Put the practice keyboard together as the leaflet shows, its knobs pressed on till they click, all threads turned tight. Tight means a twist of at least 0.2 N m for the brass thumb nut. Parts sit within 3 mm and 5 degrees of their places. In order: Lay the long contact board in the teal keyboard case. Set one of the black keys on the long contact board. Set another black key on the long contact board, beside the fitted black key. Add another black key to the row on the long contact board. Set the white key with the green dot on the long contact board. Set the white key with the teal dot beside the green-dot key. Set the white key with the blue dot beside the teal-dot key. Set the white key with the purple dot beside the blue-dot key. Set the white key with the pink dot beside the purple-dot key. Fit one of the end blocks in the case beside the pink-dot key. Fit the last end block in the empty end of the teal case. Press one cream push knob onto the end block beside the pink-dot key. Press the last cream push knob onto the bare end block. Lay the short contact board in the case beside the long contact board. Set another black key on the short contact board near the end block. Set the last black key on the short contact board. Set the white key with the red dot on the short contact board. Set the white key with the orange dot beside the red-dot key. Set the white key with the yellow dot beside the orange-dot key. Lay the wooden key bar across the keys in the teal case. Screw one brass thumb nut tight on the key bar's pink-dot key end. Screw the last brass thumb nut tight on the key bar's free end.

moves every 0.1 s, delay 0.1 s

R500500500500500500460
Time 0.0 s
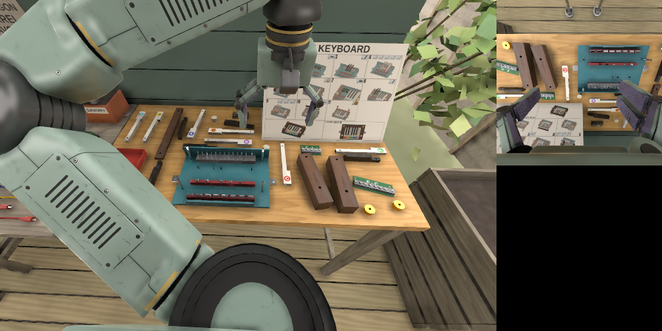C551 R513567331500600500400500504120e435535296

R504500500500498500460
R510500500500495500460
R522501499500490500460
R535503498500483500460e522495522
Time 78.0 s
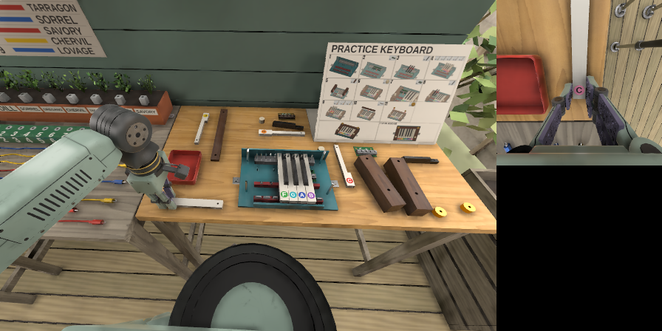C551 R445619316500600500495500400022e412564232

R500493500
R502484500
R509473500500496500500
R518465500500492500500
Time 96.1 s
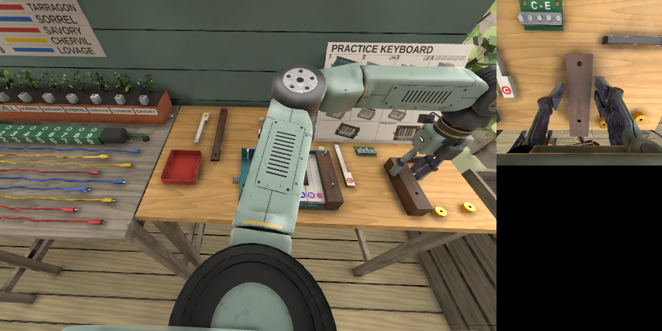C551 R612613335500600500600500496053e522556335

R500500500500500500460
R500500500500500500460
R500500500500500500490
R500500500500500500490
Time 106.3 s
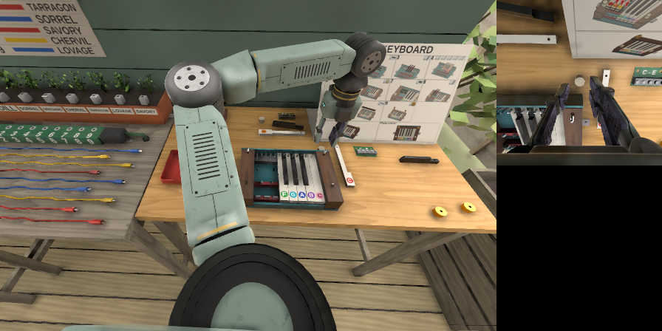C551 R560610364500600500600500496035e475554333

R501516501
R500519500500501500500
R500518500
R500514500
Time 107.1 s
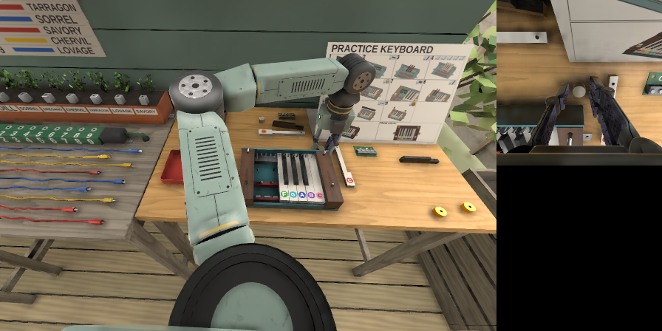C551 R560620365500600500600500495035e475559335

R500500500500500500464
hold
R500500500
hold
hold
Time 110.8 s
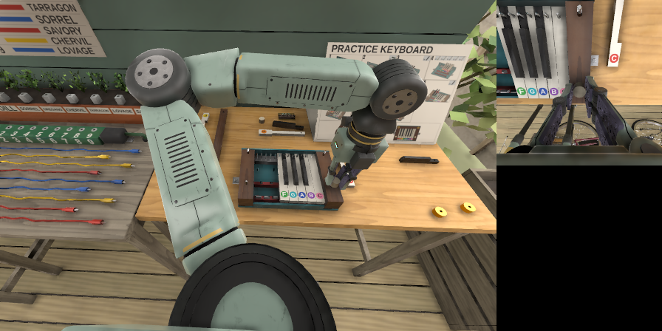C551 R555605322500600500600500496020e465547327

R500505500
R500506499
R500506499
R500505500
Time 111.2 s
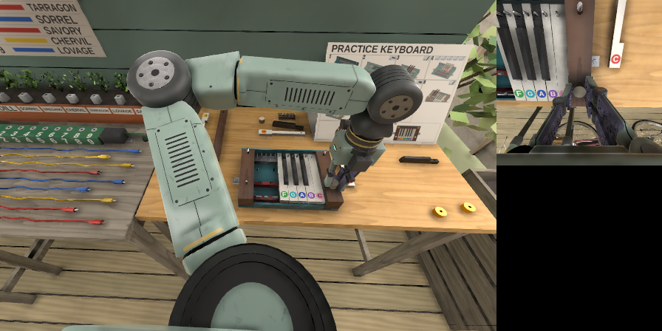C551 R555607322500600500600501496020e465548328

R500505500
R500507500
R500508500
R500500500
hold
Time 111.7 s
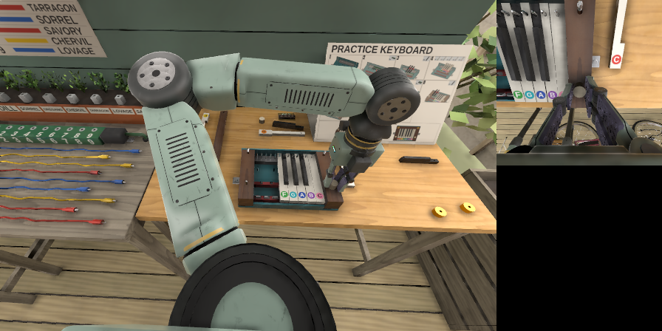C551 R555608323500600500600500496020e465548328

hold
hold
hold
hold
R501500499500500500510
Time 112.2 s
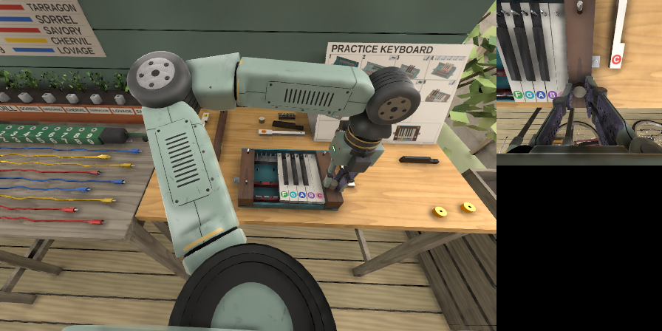C551 R555608322500600500600500496020e465548328

R501500499500500499508
hold
hold
hold
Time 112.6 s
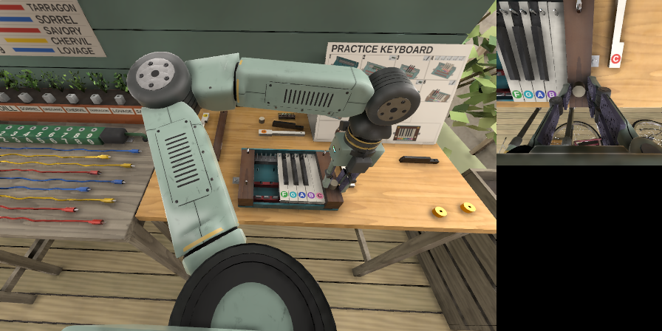C551 R555608322500600500600500496028e465548328

hold
hold
hold
R499500500
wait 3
R500494500
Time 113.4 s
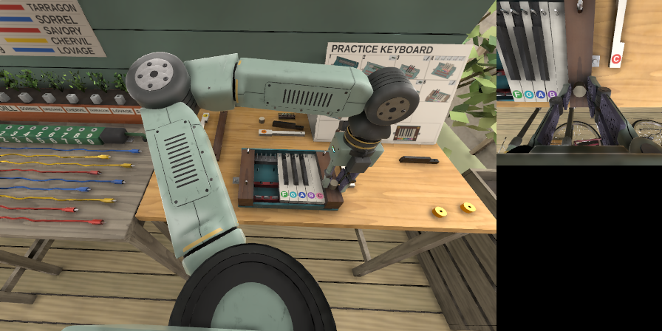C551 R555608322500600500600500496028e464548327

R500487501500500500507
R498485503
R495488507
R490493519
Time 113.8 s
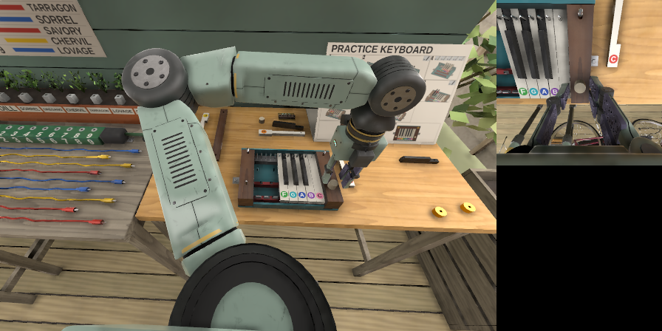C551 R554603323500600500600500496035e464547327

R484497531
R477500543
R473501552
R471501556
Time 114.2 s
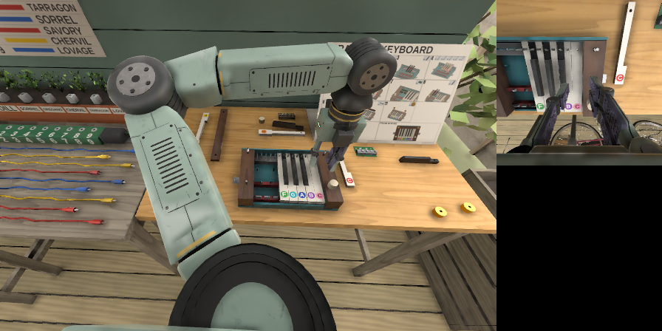C551 R547602337501600500600499496035e459549325

R469500558
R470500556e494511500
R470500557
R471501556
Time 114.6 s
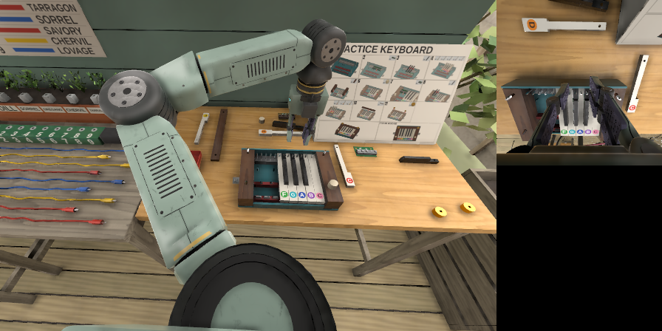C551 R534602361501600499600499496035e453553323

R470500558
R471501557
R471502556
R473509551501500501500
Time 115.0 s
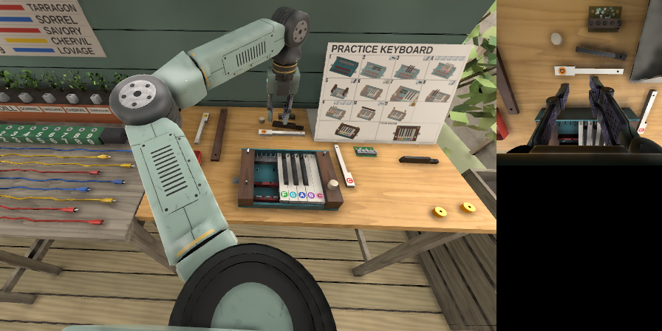C551 R522602385501600499600499496035e455556325

R477516545
R485519533
R490515521
R496508509
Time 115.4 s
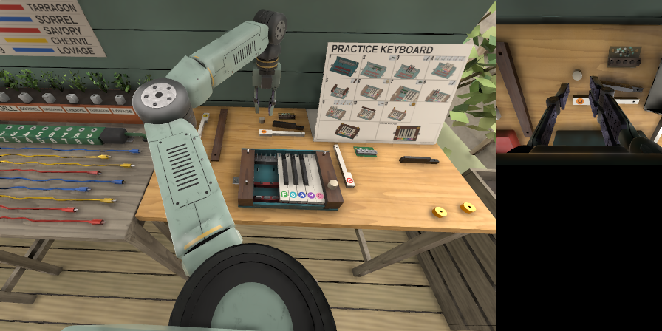C551 R513609402500600499600500496035e461560329

hold
hold
hold
R501505501
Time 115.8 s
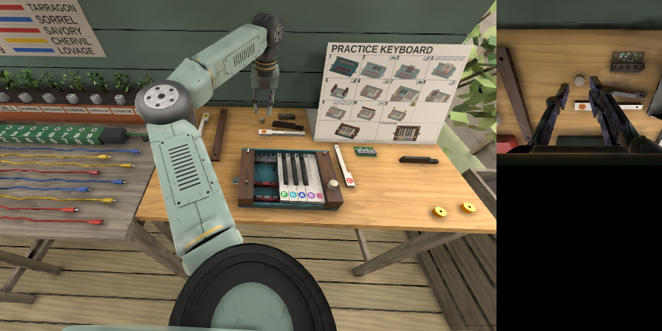C551 R512610403500600500600500496035e461561330

R501510502
R501516501
R501518501
R501518500
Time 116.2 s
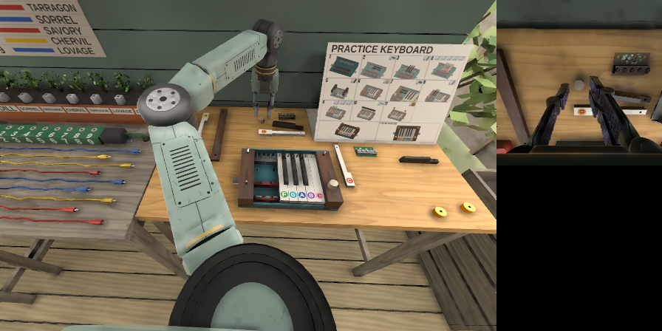C551 R512615404500600500600500496035e461563330

R500514500
R500509500
R500504500
hold
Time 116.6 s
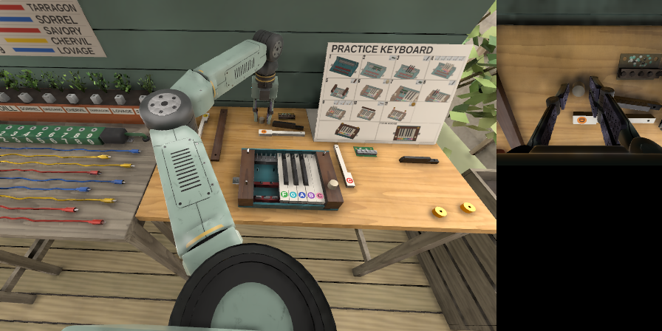C551 R512620404500600500600500496035e461566330

hold
R500500500500500500465
hold
hold
hold
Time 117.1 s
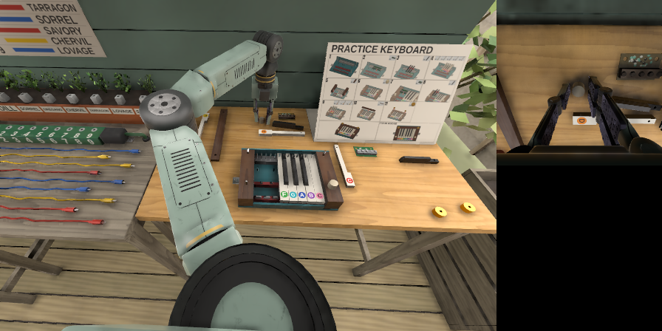C551 R512620404500600500600500496028e460566330

hold
hold
hold
hold
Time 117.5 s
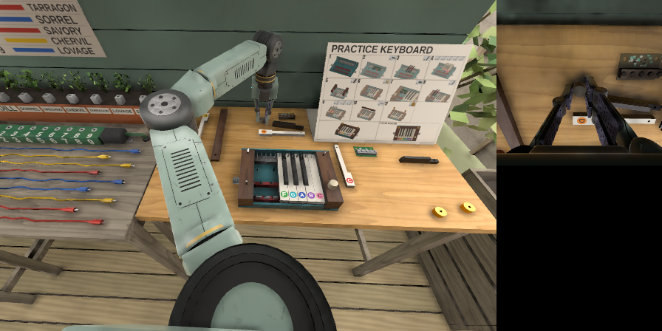C551 R512620404500600500600500496020e460566330

hold
hold
R500493499
R499485497
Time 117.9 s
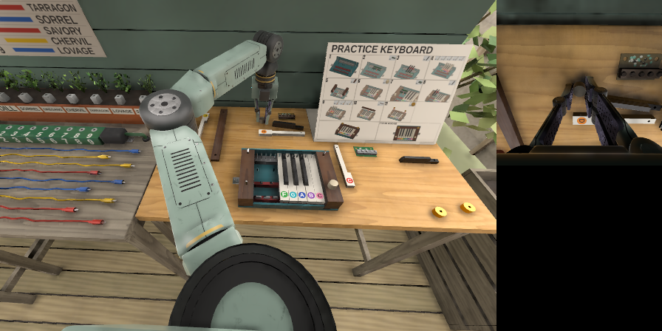C551 R512620404500600500600500496020e460566330

R497472488
R495464476
R493462460
R491468449e466485474
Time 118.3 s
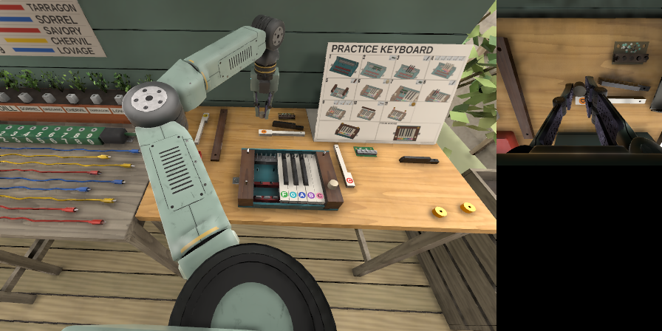C551 R511608397500600501600500496019e457560327

R489480440e462490470
R488492438e462496468
R488497436e463499466
R488499436
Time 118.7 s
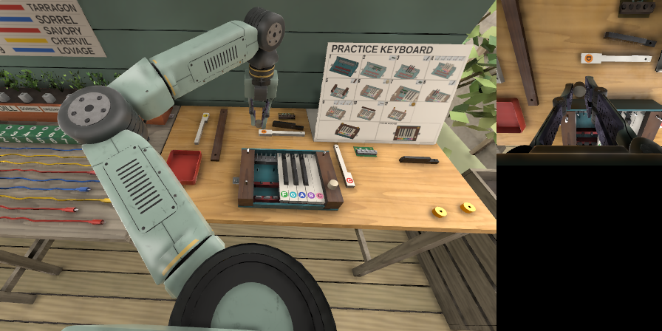C551 R507601372500600502600500496019e441555315

R488501435
R488501436
R489501437
R489501441
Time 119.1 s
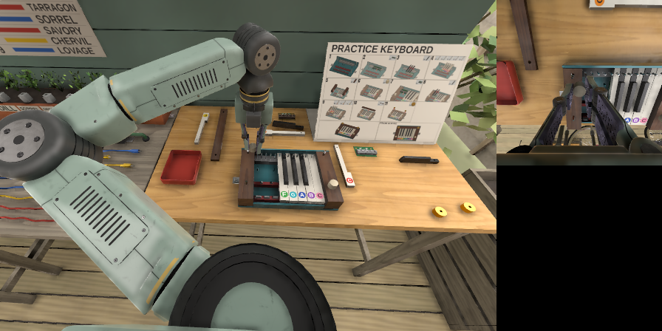C551 R502600345500600501600500496019e428555299

R491502450e482506470
R493504461
R496508476
R498510488
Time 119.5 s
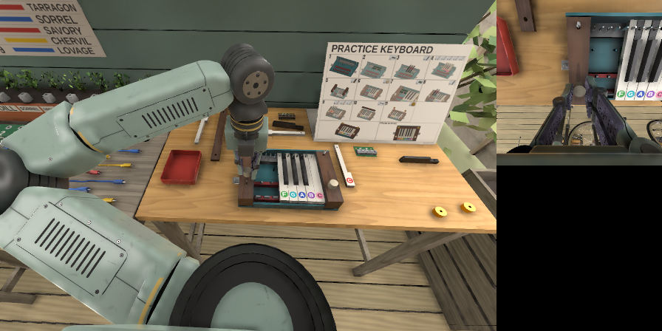C551 R498602326500600501600500496019e420557286

R500507496
hold
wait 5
R500501500
R499502499
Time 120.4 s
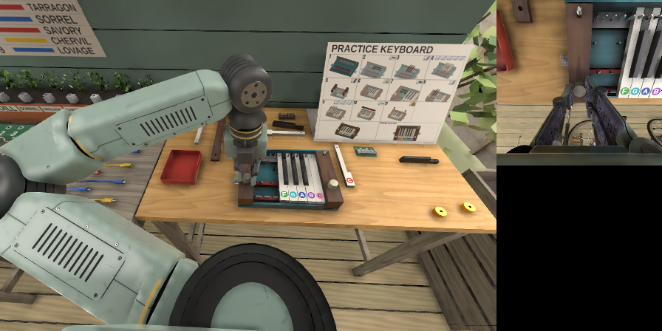C551 R498604324500600500600500496019e419558284

R499503499
R500504500
R500505500
R500505500
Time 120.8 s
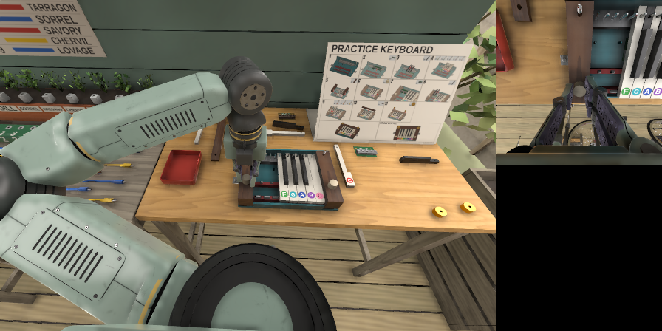C551 R498605324500600500600500496019e418559284

R500505500
R500505500
R500505500
R500505500
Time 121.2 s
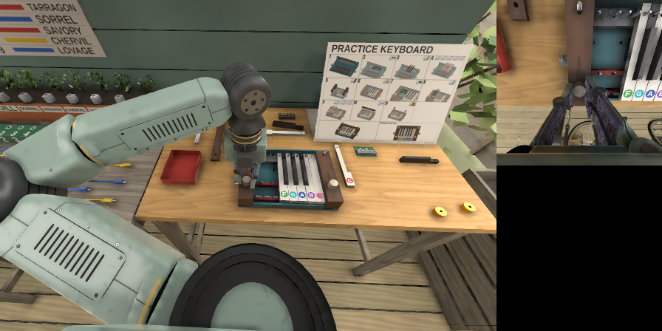C551 R498607324500600500600500496019e418560284

R500506500
R500508500
hold
R500500500
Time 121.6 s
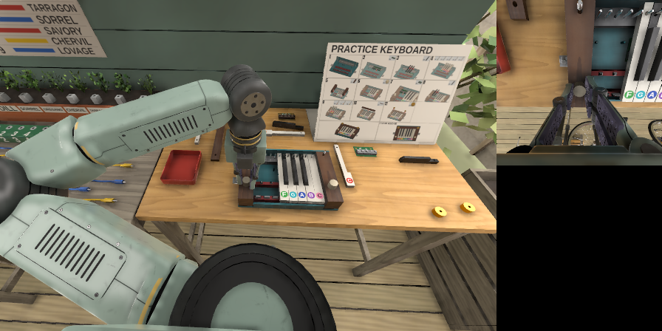C551 R498608325500600500600500496019e418560284

hold
hold
hold
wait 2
R500500500500500500510
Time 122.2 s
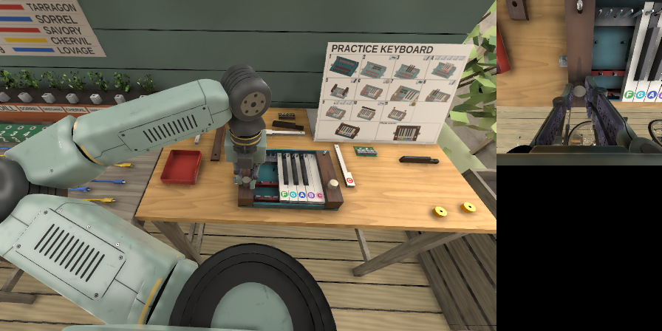C551 R498608324500600500600500496019e418560284

R500500500500500500508
hold
hold
hold
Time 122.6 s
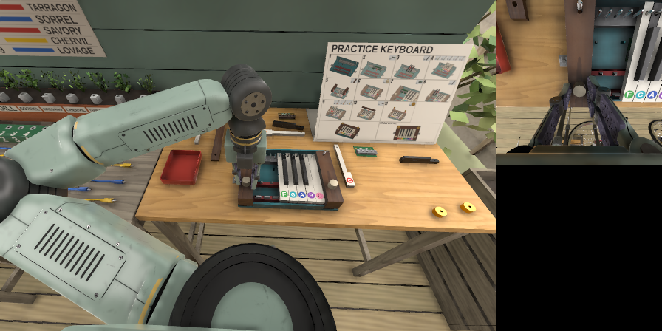C551 R498608324500600500600500496028e418560284

hold
R500494500
R501487500500501500500
R505484501500503500500
R512486504500506500500
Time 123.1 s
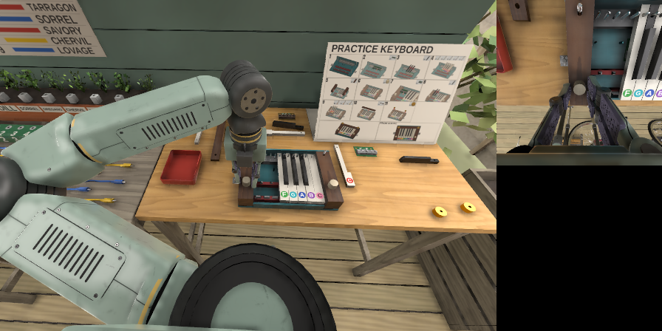C551 R498605324500600500600500496028e419558284

R526493510500511500500
R538498515500517500500
R550500519500522500500
R556500521500525500500
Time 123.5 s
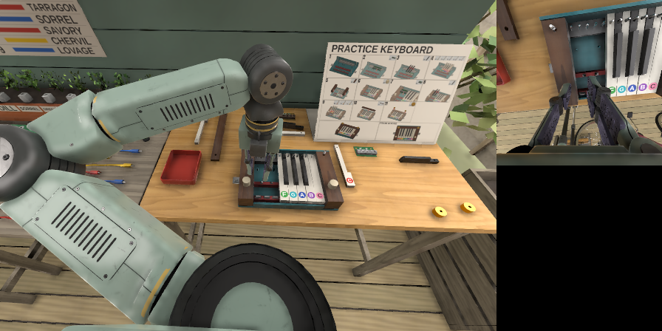C551 R508601328500600500598500480028e425555295

R559500521501527500500
R559500522501528500500e552502549
R561500523500528499500
R560501523500527499500
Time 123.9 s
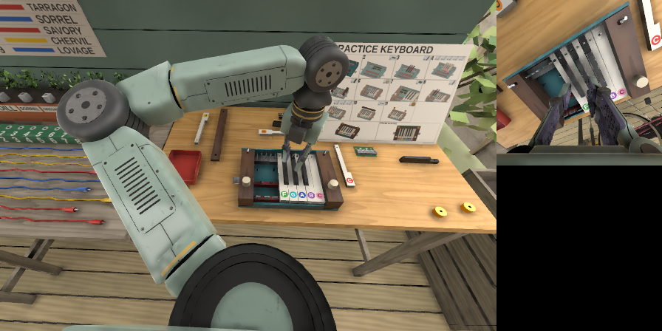C551 R532601337499600500583501445028e446553318

R561501522501527499500
R559500522501527499500
R560500523501528499500
R560501523501527499500
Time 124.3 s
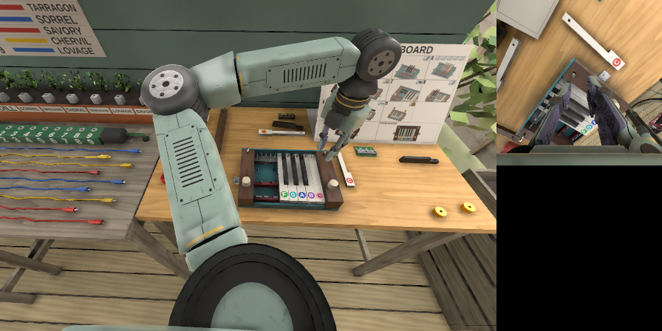C551 R557602347499600500556500417028e470555332

R560502523501527499500
R560505523501528499500
R554514522501526500500
R546521518501521500500
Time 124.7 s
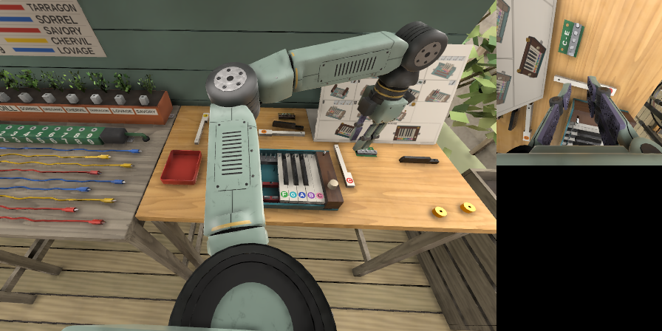C551 R583602356499600499519500402028e496557338

R533521513501515499500
R521516509501510499500
R509509505
hold
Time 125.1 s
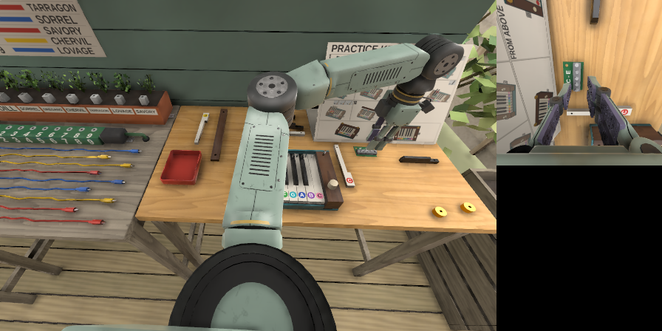C551 R597610362499600500495500400028e512561338

R499500501501500499500
hold
R500501501
R500504501
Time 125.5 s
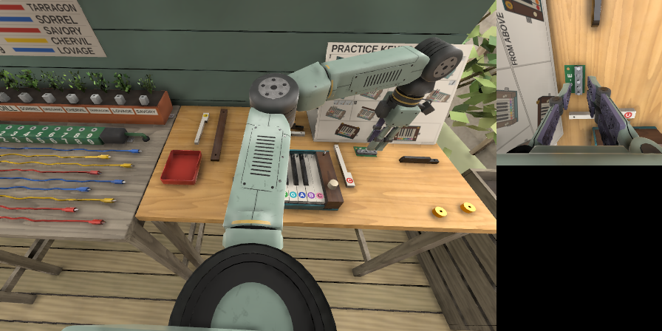C551 R598611362500600501494501400028e512562338

R500509501
R499514501
R499517501
R500516501
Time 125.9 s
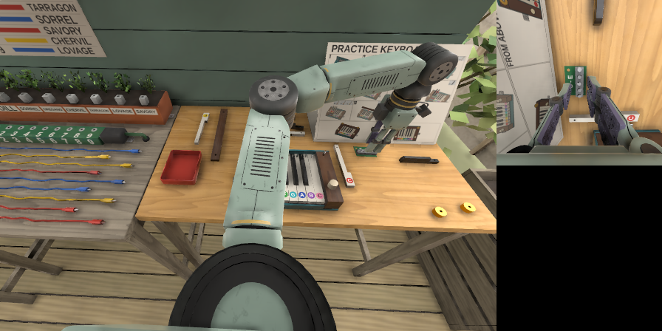C551 R598614362500600501494501400028e512563338

R501513500
R500508500
R500504500
hold
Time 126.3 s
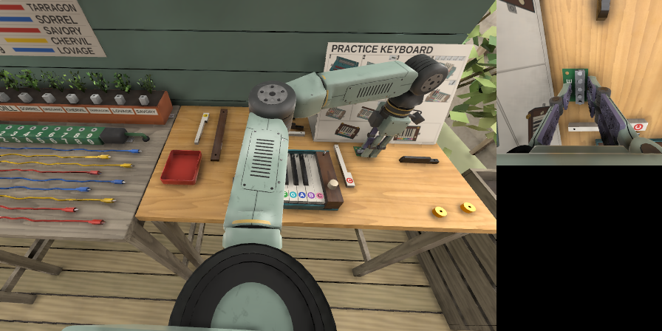C551 R598620363500600501494501400028e511566339

hold
R500500500500500500472
hold
hold
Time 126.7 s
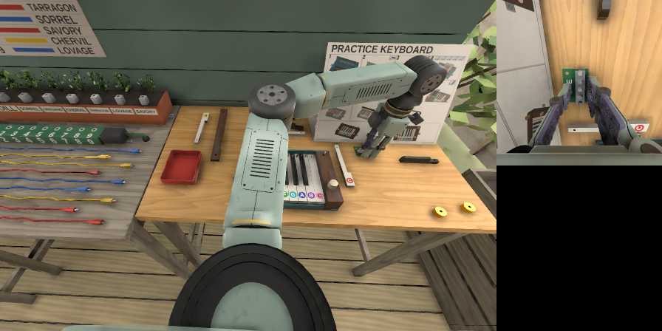C551 R598620363500600501494501400026e511566339

hold
hold
hold
hold
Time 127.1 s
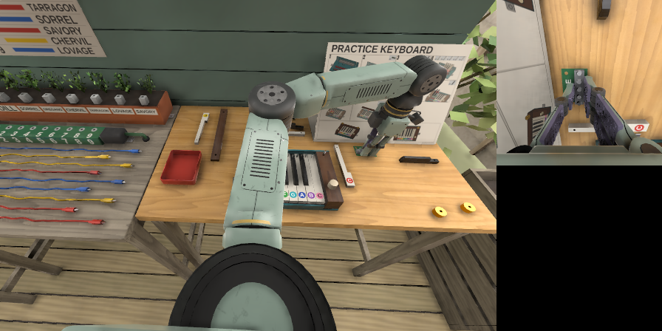C551 R598620363500600501494501400015e511566339

hold
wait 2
R499493499
R496483498
R485469495
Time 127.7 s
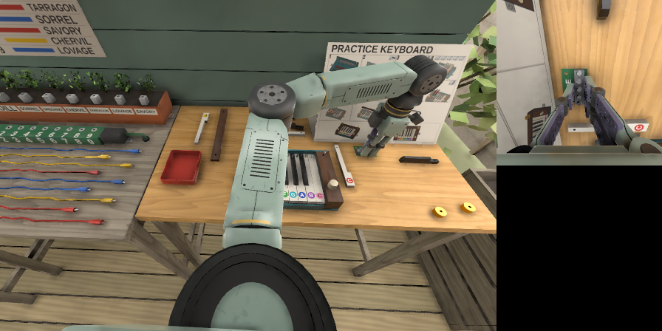C551 R598619363500600501494501400015e511566339

R471460492e472483499
R455461488e457485499
R443471484499499500500
R435483482e435487491
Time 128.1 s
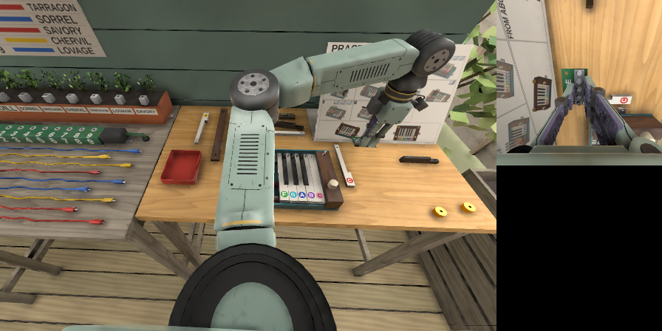C551 R587605359500600501494501400015e500559338

R432493481e432483484
R433499481e435489480
R433500480
R433501481
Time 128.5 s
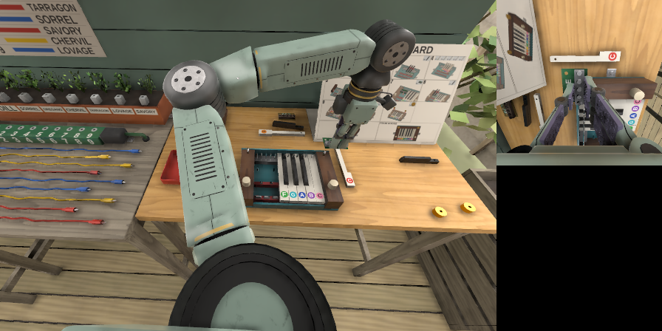C551 R560600352501600502495502400015e472554332

R432500480499499501500
R433500481e441502461
R435502481e445493453
R445508484e455498457
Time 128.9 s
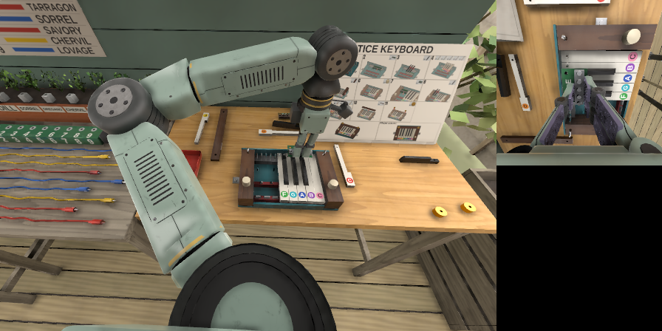C551 R532600343501600502496502400015e446555319

R456513487
R472516492
R486515496
R495509499
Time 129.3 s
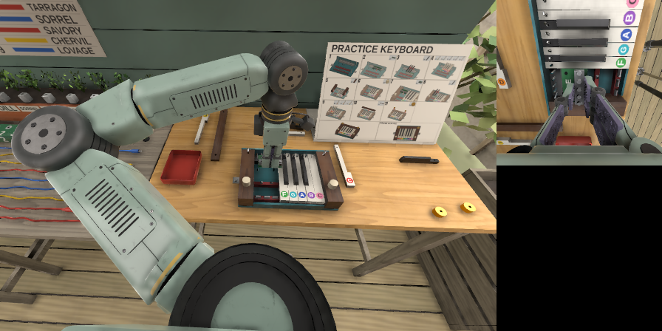C551 R513605338501600501496501400015e430557304

hold
hold
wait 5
R500501499
R500503499
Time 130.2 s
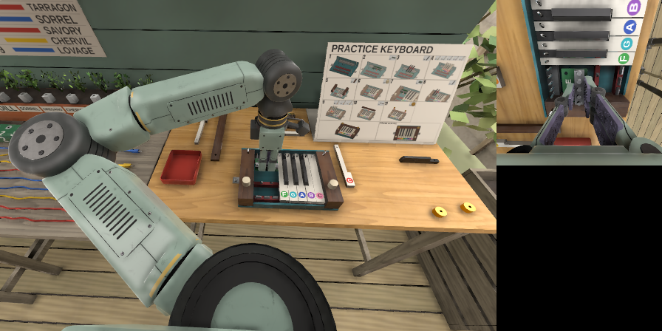C551 R512607338500600501496501400015e429559303

R500505500
R500505500
R501505500
R500505500
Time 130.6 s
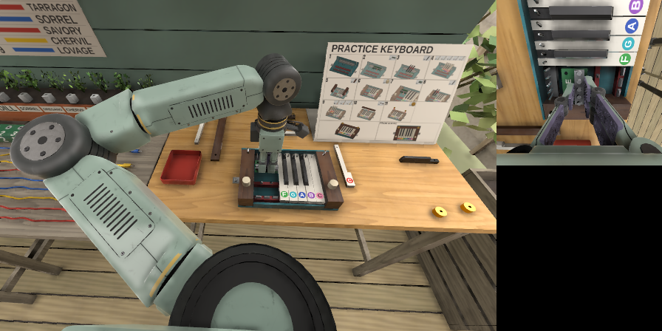C551 R512609337500600500496500400015e429559303

R500506500
R500506500
R500505500
R500505500
